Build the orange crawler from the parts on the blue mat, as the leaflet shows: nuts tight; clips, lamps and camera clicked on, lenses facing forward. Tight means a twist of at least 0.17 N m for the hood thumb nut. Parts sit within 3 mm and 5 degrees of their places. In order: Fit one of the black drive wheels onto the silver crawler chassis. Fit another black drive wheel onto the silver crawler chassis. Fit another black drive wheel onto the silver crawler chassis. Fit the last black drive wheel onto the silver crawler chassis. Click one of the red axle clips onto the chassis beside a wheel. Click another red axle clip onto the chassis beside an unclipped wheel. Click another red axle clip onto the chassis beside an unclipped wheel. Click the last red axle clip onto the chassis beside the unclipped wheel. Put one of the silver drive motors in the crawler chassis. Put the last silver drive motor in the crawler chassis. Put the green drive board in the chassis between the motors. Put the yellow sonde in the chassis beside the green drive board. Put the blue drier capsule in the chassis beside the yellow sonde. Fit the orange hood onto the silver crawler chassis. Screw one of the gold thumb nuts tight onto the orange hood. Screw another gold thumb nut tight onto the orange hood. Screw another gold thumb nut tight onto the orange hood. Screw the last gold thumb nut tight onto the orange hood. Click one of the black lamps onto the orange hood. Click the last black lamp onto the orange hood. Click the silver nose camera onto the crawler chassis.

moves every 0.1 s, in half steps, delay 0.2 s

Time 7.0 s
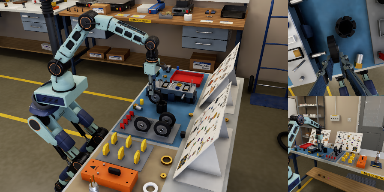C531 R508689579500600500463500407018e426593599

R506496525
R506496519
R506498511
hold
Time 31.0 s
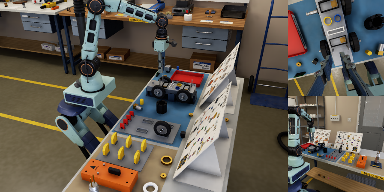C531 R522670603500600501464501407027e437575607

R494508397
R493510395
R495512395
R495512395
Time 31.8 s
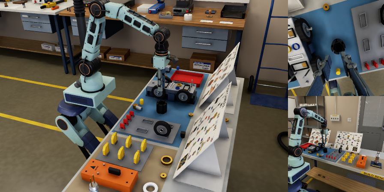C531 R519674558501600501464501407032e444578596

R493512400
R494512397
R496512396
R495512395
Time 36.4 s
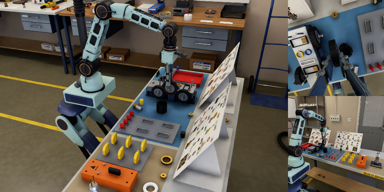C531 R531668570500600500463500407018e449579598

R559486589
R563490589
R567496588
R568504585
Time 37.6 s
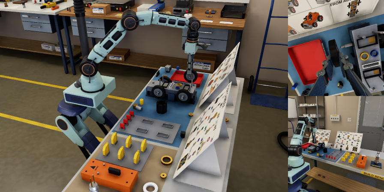C531 R566681618500600500463500407018e479598611

R499532498
hold
R500498500
hold
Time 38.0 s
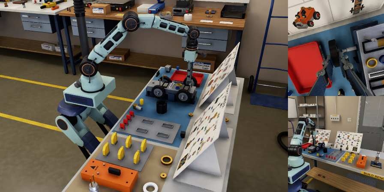C531 R565689618500600500463500407018e480599610

R500500500
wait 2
R497498493
R492498486
R492500484
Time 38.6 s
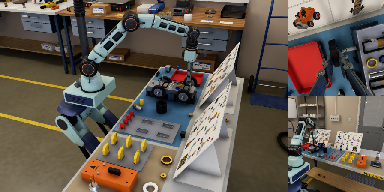C531 R565689617500600500463500407018e479598610

R495500487
R496500491
R496500491498500501500
hold
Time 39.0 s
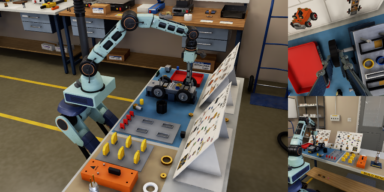C531 R564689614500600500463500407018e478597609

hold
R501498502
hold
R498500494
R492500480
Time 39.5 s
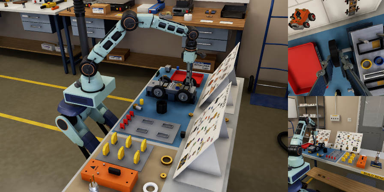C531 R564689614501600500464500407018e478597609

R488498470
R488498468
R487498473
R490498480
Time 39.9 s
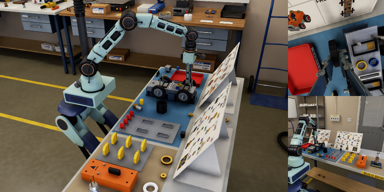C531 R562689610501600500464500407018e477596608

R494500485
hold
hold
R500500500498500501510
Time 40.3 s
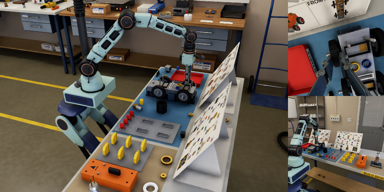C531 R561689606501600501464501407018e475595606

R500500500498500501508
R500500500500500500500
hold
hold
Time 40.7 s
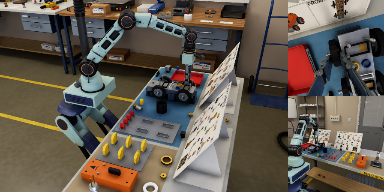C531 R561689606501600500464500407026e475595606

hold
R500472500
R495444498500498500500
R480440487500490500500
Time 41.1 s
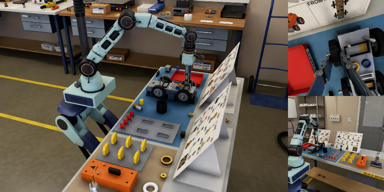C531 R561688606500600500464500407026e475595606

R461456472500478500503
R439482455500466500500
R422502443500458500504
R414510439501454502500
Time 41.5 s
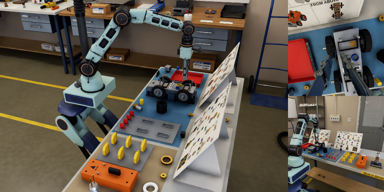C531 R555677602501600500474500403029e470590605

R414506441501454502500
R414502439499454503500
R416500439499454503503
R416502439501452502500
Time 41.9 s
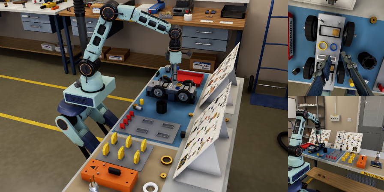C531 R537679589501600500508500400030e455582600

R413506438501452502500
R416512441498454501500
R419520442498454501500
R416526441499454503500
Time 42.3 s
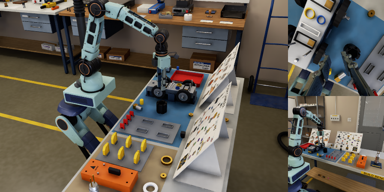C531 R516680573501600500546500411033e438576599

R416526441501454502503
R416526441501454502503
R419526442498456501500
R419526442498456501500
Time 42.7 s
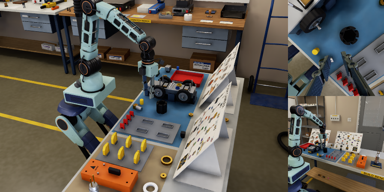C531 R500685562501600501571500429036e432574600

R422524443499456503500
R436520452501464502500
R452516465500474500500
R476508484498486501500
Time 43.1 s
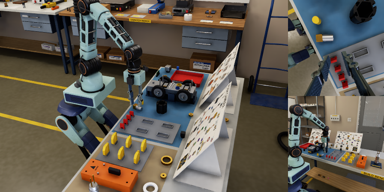C531 R481691548500600501591500458036e427573599

hold
hold
hold
hold
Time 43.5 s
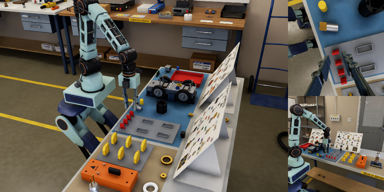C531 R478692546500600500593500463036e427573598

R499522498
R499544498
R499550498
R498538501
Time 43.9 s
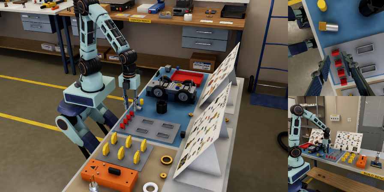C531 R478697546500600500593500463036e429574596

R500522500
hold
hold
R498500501500500500464
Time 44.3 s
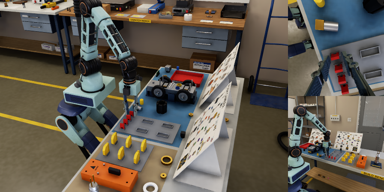C531 R478702546500600500593500463036e431575594

hold
R500500500
hold
hold
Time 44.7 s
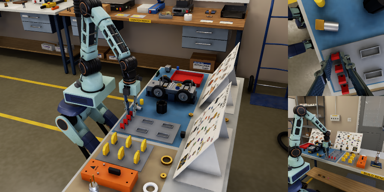C531 R478702546500600500593500463021e431575594

hold
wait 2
R501472502
R508444510
R530442533
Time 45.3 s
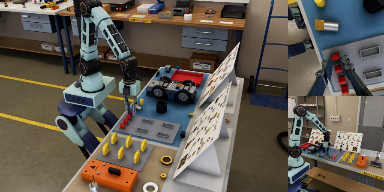C531 R478702546499600500593501463021e430574595

R552458557500500500500
R563468568
R567468570
R567470570
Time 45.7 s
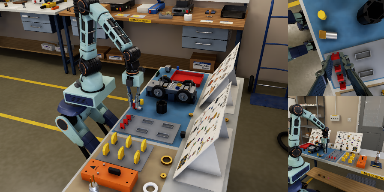C531 R486690555500600499593500463021e427573601

R567468570
R565468571
R565470571
R567478570
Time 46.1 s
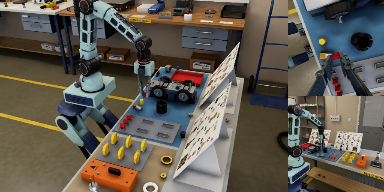C531 R501683570500600499593500463021e429573603

R560490565
R537516539
R514536514
R502530499501500497500
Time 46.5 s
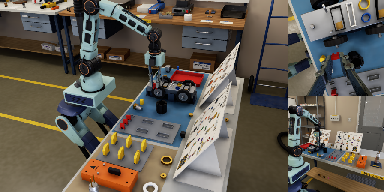C531 R512680583499600500593500463021e434574603

R499512498
hold
hold
hold
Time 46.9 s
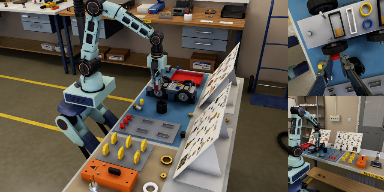C531 R514685585500600500593500463021e437575601

R501510497
R500520496
R501522497
R502518499
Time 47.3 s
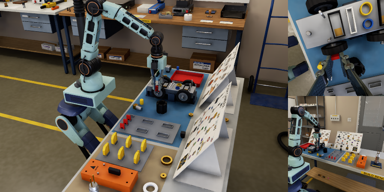C531 R514687585500600500593500463021e438575601

R500510500
hold
hold
hold
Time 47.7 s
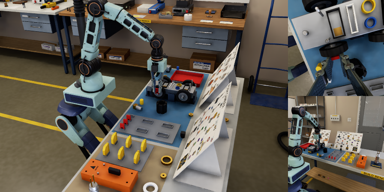C531 R514690585500600500593500463021e439576600

R500508500
R500516500
R502518499
R500516500
R500516500
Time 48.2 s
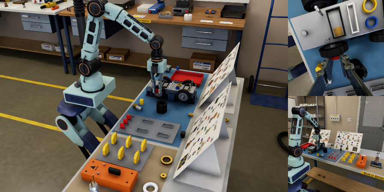C531 R514691585501600500593499463021e440576600

hold
hold
R500504500
R500496500
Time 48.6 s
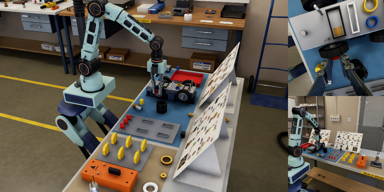C531 R514692584501600500593499463021e440576600

R501494502
hold
R500494500499500498500
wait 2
R500494500499500498510
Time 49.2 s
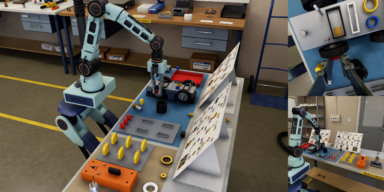C531 R514692584500600500593500464021e440576600

R500494500499500498509
hold
hold
hold
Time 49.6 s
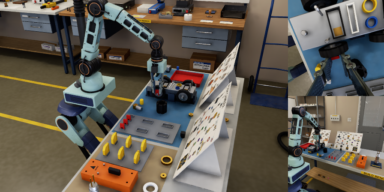C531 R514691584501600500593499464030e439576600

hold
hold
R497470499
R493446492
R472456466
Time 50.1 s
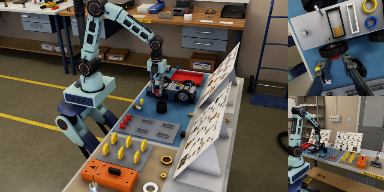C531 R514691584501600500593499463030e439576600

R448490439501500502503
R436508424
R435516422500500500503
R432520421
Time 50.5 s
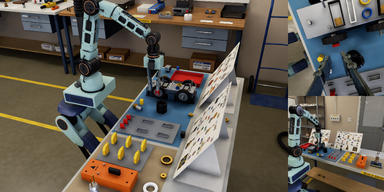C531 R507683575501600500593499464033e431574602

R434518421
R434518421499500503500
R432518421
R432520421
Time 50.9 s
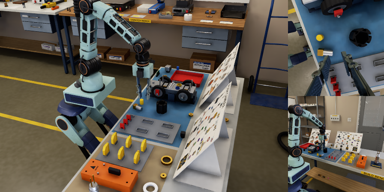C531 R492687558501600500593499464035e428573600

R436518426
R450514438
R465510456
R480506478
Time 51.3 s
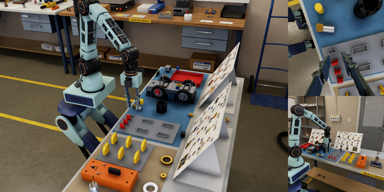C531 R478691541501600500593500464035e428574596

hold
hold
R500500500500500500500
R500500500
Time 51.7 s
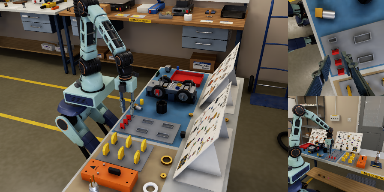C531 R475692537500600500593500464035e428574595

hold
hold
hold
R502522499
R502542499
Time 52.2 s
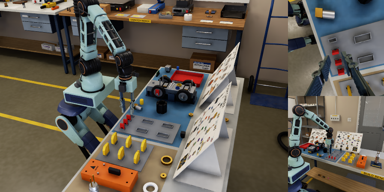C531 R475692537500600500593500464035e428574595

R502548499
R500538500500500500500
R501524502
hold
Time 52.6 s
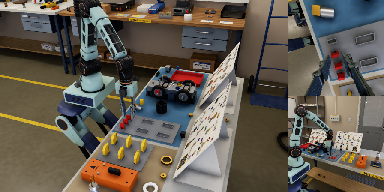C531 R475700537500600500593500464035e432576590

R500500500
R499498498500500500465
hold
R500500500
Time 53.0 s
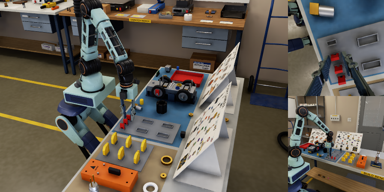C531 R475702537500600500593500464034e432576590

hold
hold
hold
hold
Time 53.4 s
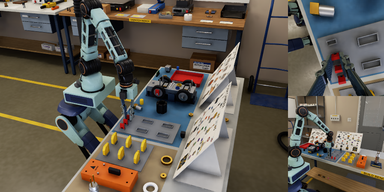C531 R475702537500600500593500463021e432576590

hold
R505470502
R516444507
R547446522
R579462536
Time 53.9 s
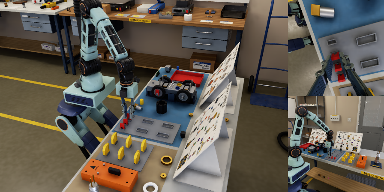C531 R476696537500600500593500464021e431575592

R593472541
R596470542
R594466542
R594464542
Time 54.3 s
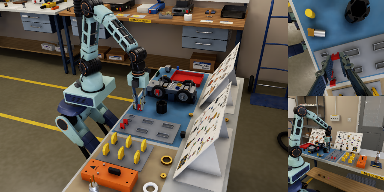C531 R492689545499600500593500463021e433575594

R594468542
R594472542
R597478544
R599484543499500498500
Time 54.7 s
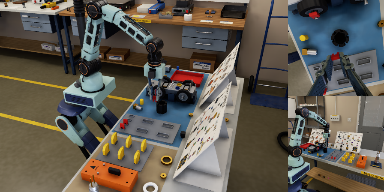C531 R515681555500600500593500464021e443578592

R598486541
R597486544
R597492544
R588504538
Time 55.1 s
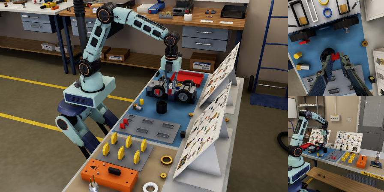C531 R537678565500600500593500464021e456584591

R557526525
R521542509
R503532501
hold
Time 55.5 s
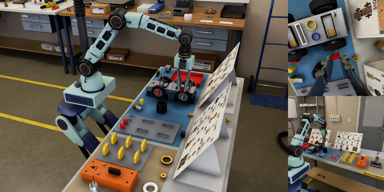C531 R550683571500600500593500464021e466590590

hold
hold
hold
R501514502
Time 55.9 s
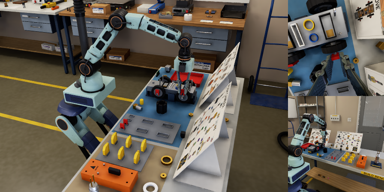C531 R549684571500600500593500464021e466590590

R501526504
R501528502
R500520500
R500510500
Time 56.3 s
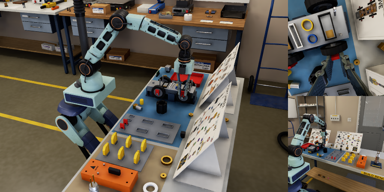C531 R550688571500600500593500464021e467591590

R500504500
hold
hold
R500508500
R500514500
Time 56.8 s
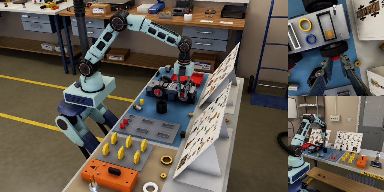C531 R550690571500600500593500464021e468591590

R500518500
R500516500
R500518500
hold
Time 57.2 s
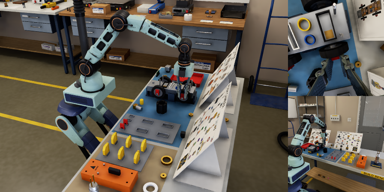C531 R550691571501600500593499464021e468592590

hold
R501506502
R501498502
R500496500
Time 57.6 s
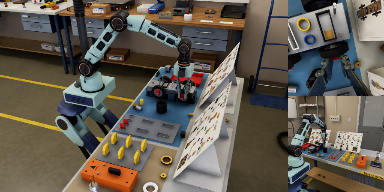C531 R550692571501600500593499464021e468592589

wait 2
R501494502500500500510
R501494502500500500509
R500496500
hold
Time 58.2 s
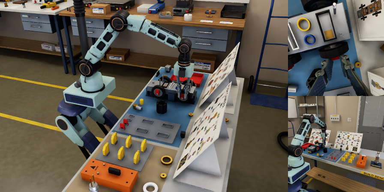C531 R550691571501600500593499464026e468591590

hold
hold
R497470499
R489444494
